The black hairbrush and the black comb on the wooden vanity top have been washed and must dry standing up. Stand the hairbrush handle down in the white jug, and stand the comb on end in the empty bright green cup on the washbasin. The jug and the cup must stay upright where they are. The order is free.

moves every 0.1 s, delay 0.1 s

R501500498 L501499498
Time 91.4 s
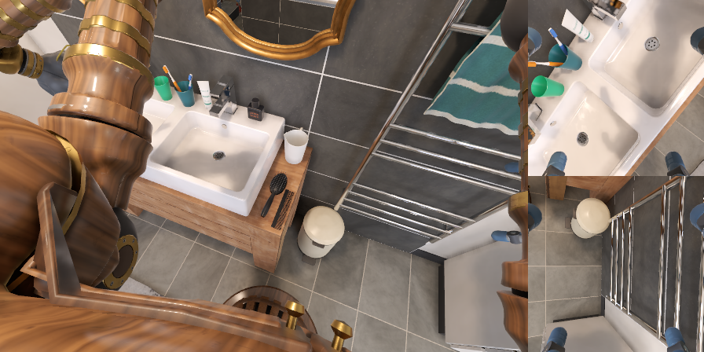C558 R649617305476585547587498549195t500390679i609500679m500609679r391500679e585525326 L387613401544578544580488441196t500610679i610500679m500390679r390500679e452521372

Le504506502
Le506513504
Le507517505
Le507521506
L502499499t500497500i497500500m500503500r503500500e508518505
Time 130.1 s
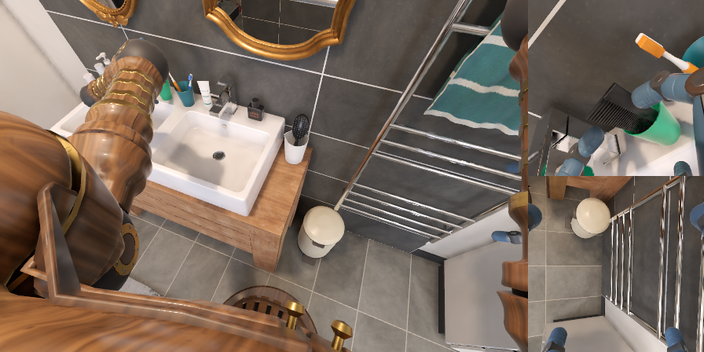C558 R650617305476585547587498549195t500390679i609500679m500609679r391500679e585525326 L376652483532530590594498467054t500537668i630500670m500464667r371500671e431575376

Lt500513507i512500491m500487508r487500490
Lt500506502i509500493m500492504r490500492
Li506500495r493500494
Lt500501500
hold
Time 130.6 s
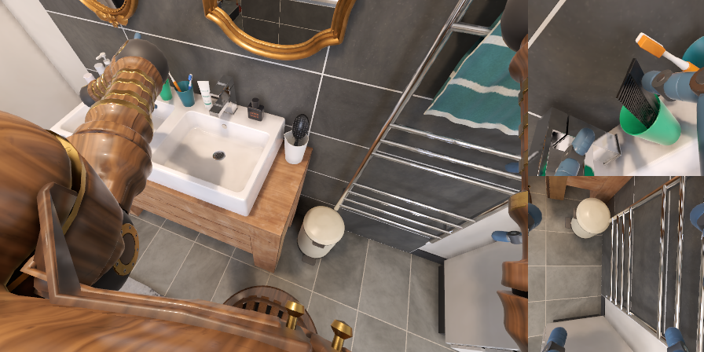C558 R650617305476585547587498549195t500390679i609500679m500609679r391500679e585525326 L376652483532530590594498467084t500551678i645500658m500448679r355500659e431575376

Li501500499
L501499498
L500496494
L497491488i502500498
L494485482e500490502
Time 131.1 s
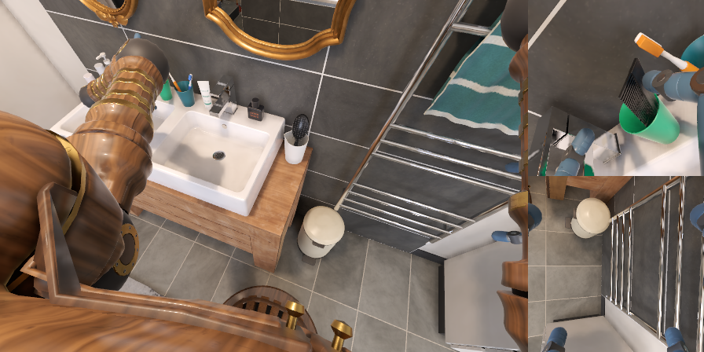C558 R650617305476585547587498549195t500390679i609500679m500609679r391500679e585525326 L376651481532530590594498467085t500552679i644500659m500448679r354500658e431575376

L493482477e500486502
L493481475
L493482474
L491482471
L488482466e498488500
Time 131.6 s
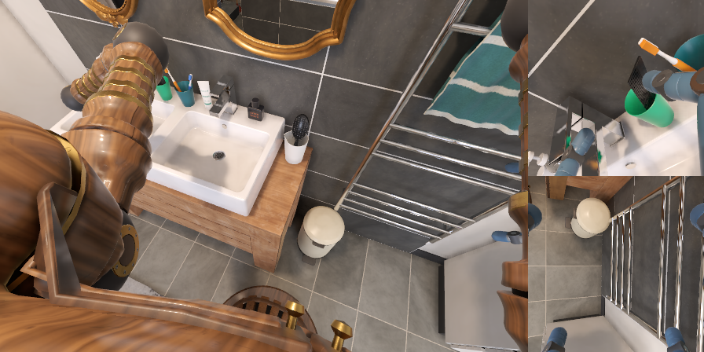C558 R650617305476585547587498549195t500390679i609500679m500609679r391500679e585525326 L371642469532530590595498467085t500552679i644500659m500448679r354500657e433567378

L487482462e494489500
L487483461e494490499
Re499502501 L489486466e494494500
L492488474e494494500
L495494483e495500499
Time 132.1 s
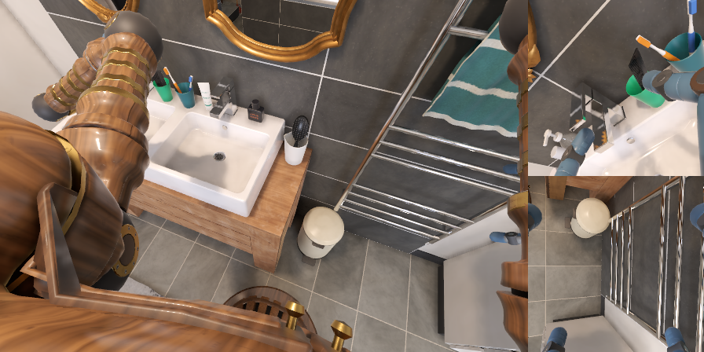C557 R650617305476585547587498549195t500390679i609500679m500609679r391500679e586524327 L365635451531530590595498468085t500552679i644500660m500448679r354500657e432561378

L498494493
hold
hold
hold
hold
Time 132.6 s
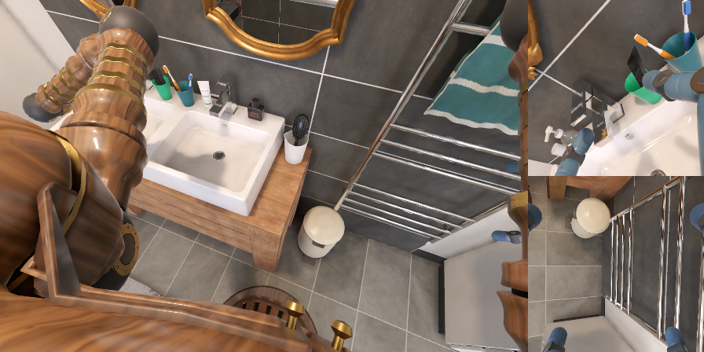C558 R650616305476585547587498549195t500390679i609500679m500609679r391500679e585525326 L364633448532530590594498467085t500552679i644500660m500448679r354500657e431560377

hold
hold
hold
hold
hold
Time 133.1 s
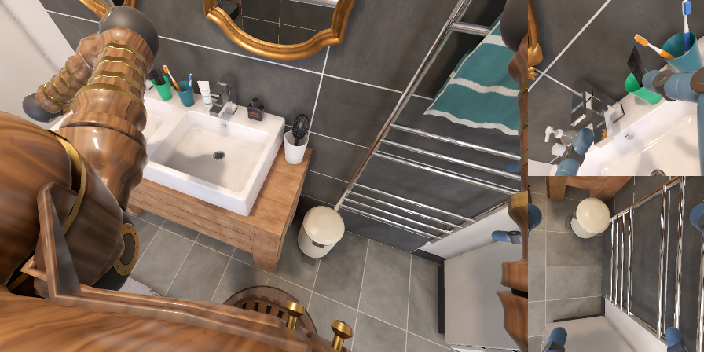C558 R650616305476585547587498549195t500390679i609500679m500609679r391500679e585525326 L364633448532530590594498467085t500552679i644500660m500448679r354500657e431560377

done
